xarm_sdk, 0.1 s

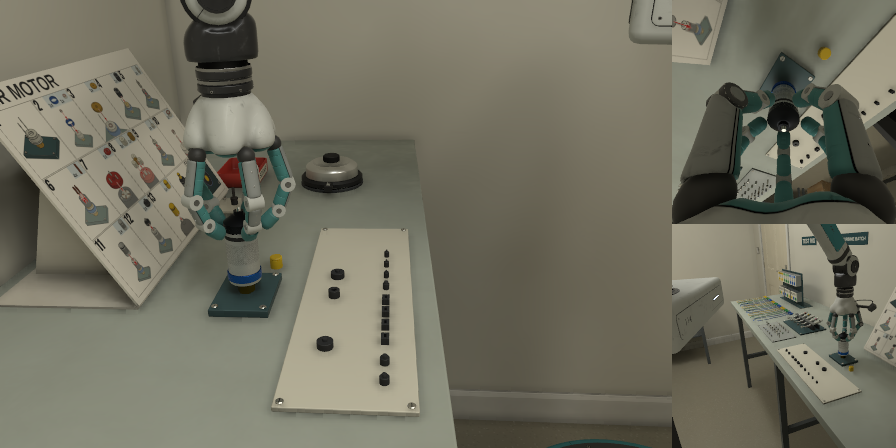R 547 379 955, 0 0 -100, -100 -1 0, 44, tips 0 -30 147, 28 -9 146, 18 24 146, -18 24 147, -29 -9 146. Camera 161 889 1212, 42 -82 -39, -90 -44 -3
arm.set_servo_cartesian([547.3, 379.1, 954.9, 180.0, 0.0, -89.6])
arm.set_gripper_position(238)
arm.move_thumb(0.0, -30.2, 146.7)
arm.move_index(28.3, -9.3, 146.2)
arm.move_middle(17.9, 24.2, 146.3)
arm.move_ring(-18.0, 24.1, 146.8)
arm.move_little(-28.9, -9.4, 146.3)

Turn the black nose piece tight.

arm.set_servo_cartesian([547.7, 379.3, 954.7, 179.9, -0.1, -71.6])
arm.set_gripper_position(189)
arm.move_thumb(0.0, -25.2, 146.7)
arm.move_index(24.3, -8.3, 146.2)
arm.move_middle(14.9, 21.2, 146.3)
arm.move_ring(-14.0, 20.1, 146.8)
arm.move_little(-24.9, -8.4, 146.3)
